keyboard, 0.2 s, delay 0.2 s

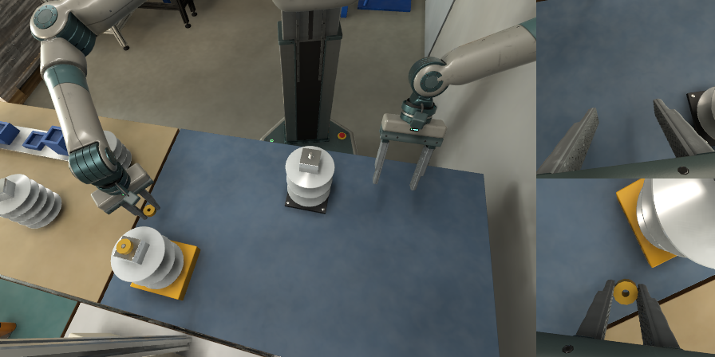R -413 749 309, -1 100 -1, -76 -1 -65, 32. L 257 695 342, -12 87 -49, -97 0 24, 80. Camera 875, -9 88 46, 100 10 0

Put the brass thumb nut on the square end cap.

R> d42 r16 w17 q4 x32
